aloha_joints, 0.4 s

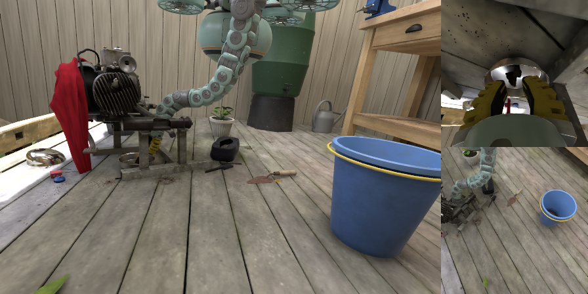R joints 119 5 -1 16 23 -23 -79, 165 -357 73, 25 -36 -90, 72 69 -7, 28. Torso joints 14. Camera 1155 -158 403, -95 12 -29, 9 99 9
[2.070, 0.096, -0.014, 0.281, 0.396, -0.408, -1.373, 0.32, 0.014]

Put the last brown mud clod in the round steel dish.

[2.097, 0.088, 0.019, 0.300, 0.546, -0.429, -1.683, 0.30, 0.014]
